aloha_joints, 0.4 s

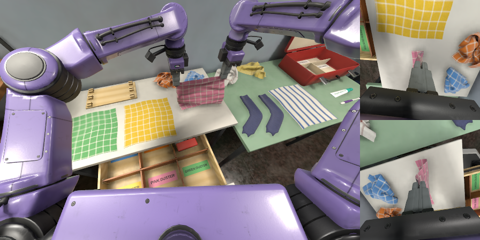R joints 141 19 29 78 -7 -89 -50, 574 -214 294, 0 0 -100, -99 -16 0, 2. L joints 115 11 78 71 -28 -112 13, 534 2 294, 0 0 -100, 99 15 0, 2. Torso joints 691. Base. Camera 118 -2 650, 53 -2 -85, -3 -100 0
[2.006, 0.188, 1.358, 1.241, -0.488, -1.947, 0.222, 0.02, 2.464, 0.340, 0.510, 1.360, -0.124, -1.559, -0.866, 0.03, 0.691, 0.000, 0.000, 0.000]

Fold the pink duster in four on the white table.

[2.066, 0.058, 1.331, 0.919, -0.332, -2.112, 0.222, 0.04, 2.315, 0.210, 0.573, 0.913, 0.057, -1.878, -0.904, 0.04, 0.691, 0.000, 0.000, 0.000]
